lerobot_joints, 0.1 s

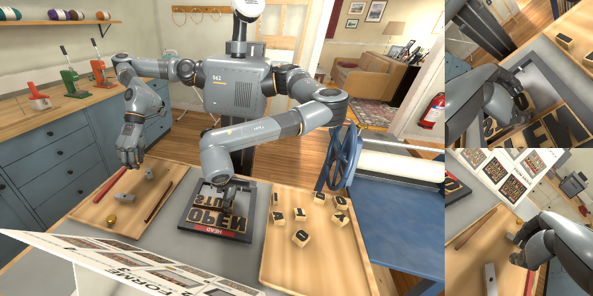R joints 37 93 -47 139 50 -59 66, 505 -232 112, -1 -1 -100, 100 9 -1, 18, tips 17 29 124, 25 64 124, 6 64 124, -13 40 67. L joints 81 45 -82 91 117 -92 -116, 509 99 35, 13 2 -99, 99 7 13, 41, tips 17 -18 124, 26 -76 124, 6 -75 124, -13 -42 57. Torso joints 649. Base. Camera 945 201 538, -80 -23 -55, -29 96 2
{"right_j1.pos": 36.8, "right_j2.pos": 92.5, "right_j3.pos": -47.1, "right_j4.pos": 139.2, "right_j5.pos": 50.4, "right_j6.pos": -59.1, "right_j7.pos": 65.7, "right_grip.pos": 19, "right_thumb_x.pos": 17.0, "right_thumb_y.pos": 29.4, "right_thumb_z.pos": 123.9, "right_index_x.pos": 25.0, "right_index_y.pos": 63.6, "right_index_z.pos": 124.1, "right_middle_x.pos": 5.6, "right_middle_y.pos": 63.8, "right_middle_z.pos": 124.0, "right_ring_x.pos": -13.1, "right_ring_y.pos": 40.3, "right_ring_z.pos": 66.6, "left_j1.pos": 81.4, "left_j2.pos": 45.2, "left_j3.pos": -82.4, "left_j4.pos": 90.9, "left_j5.pos": 116.7, "left_j6.pos": -92.0, "left_j7.pos": -116.5, "left_grip.pos": 43, "left_thumb_x.pos": 16.8, "left_thumb_y.pos": -17.6, "left_thumb_z.pos": 123.5, "left_index_x.pos": 26.2, "left_index_y.pos": -75.5, "left_index_z.pos": 124.4, "left_middle_x.pos": 5.6, "left_middle_y.pos": -75.4, "left_middle_z.pos": 124.4, "left_ring_x.pos": -13.5, "left_ring_y.pos": -42.0, "left_ring_z.pos": 57.1, "t1.pos": 648.6, "forward.pos": 0.0, "left.pos": 0.0, "turn_left.pos": 0.0}

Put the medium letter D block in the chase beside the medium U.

{"right_j1.pos": 36.8, "right_j2.pos": 92.5, "right_j3.pos": -47.1, "right_j4.pos": 139.2, "right_j5.pos": 50.4, "right_j6.pos": -59.1, "right_j7.pos": 65.7, "right_grip.pos": 18, "right_thumb_x.pos": 17.0, "right_thumb_y.pos": 29.8, "right_thumb_z.pos": 124.3, "right_index_x.pos": 24.9, "right_index_y.pos": 63.8, "right_index_z.pos": 124.1, "right_middle_x.pos": 5.6, "right_middle_y.pos": 64.0, "right_middle_z.pos": 124.1, "right_ring_x.pos": -13.1, "right_ring_y.pos": 39.6, "right_ring_z.pos": 66.6, "left_j1.pos": 81.3, "left_j2.pos": 45.1, "left_j3.pos": -82.4, "left_j4.pos": 90.9, "left_j5.pos": 116.7, "left_j6.pos": -91.9, "left_j7.pos": -116.5, "left_grip.pos": 48, "left_thumb_x.pos": 16.8, "left_thumb_y.pos": -16.0, "left_thumb_z.pos": 123.5, "left_index_x.pos": 26.1, "left_index_y.pos": -77.4, "left_index_z.pos": 124.4, "left_middle_x.pos": 5.6, "left_middle_y.pos": -77.6, "left_middle_z.pos": 124.4, "left_ring_x.pos": -13.3, "left_ring_y.pos": -41.6, "left_ring_z.pos": 57.3, "t1.pos": 648.6, "forward.pos": 0.0, "left.pos": 0.0, "turn_left.pos": 0.0}
